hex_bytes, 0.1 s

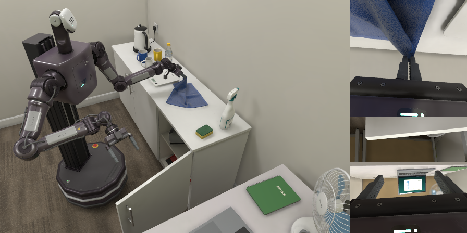R -214 926 819, 56 57 -60, 73 0 68, 110. L 95 986 1674, 66 68 32, -44 0 90, 4. Camera 1802, 2 64 77, 100 -2 0

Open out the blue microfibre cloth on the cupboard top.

80080080080080080000081B7FB8A2800800800FA0
